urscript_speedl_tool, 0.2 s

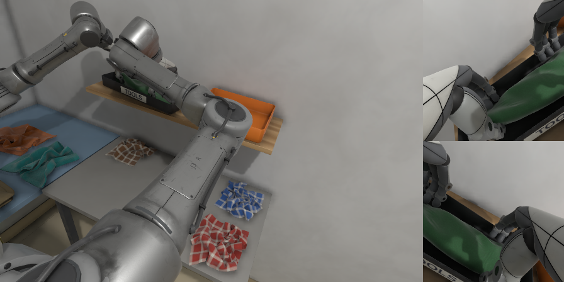R -135 352 780, -4 100 7, 50 -5 86, 65, tips 12 10 134, 25 92 135, 6 92 135, -12 92 131. L -264 352 858, 7 100 0, -57 4 -82, 38, tips 14 -22 134, 25 -79 135, 6 -72 135, -11 -71 131. Base. Camera 752, 7 57 82, 99 -13 0

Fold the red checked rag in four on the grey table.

speedl(in_tool([0.000, 0.000, 0.000, 0.00, 0.00, 0.00]), a=5) # right
rq_move(93) # right
set_thumb([0.000, 0.000, 0.000]) # right
set_index([0.000, 0.000, 0.000]) # right
set_middle([0.000, 0.000, 0.000]) # right
set_ring([0.000, 0.000, 0.000]) # right
speedl(in_tool([0.000, 0.000, 0.000, 0.00, 0.00, 0.00]), a=5) # left
rq_move(167) # left
set_thumb([0.000, -0.007, 0.000]) # left
set_index([0.000, 0.000, 0.000]) # left
set_middle([0.000, 0.000, 0.000]) # left
set_ring([0.000, 0.000, 0.000]) # left
set_base([0.000, 0.000, 0.00])
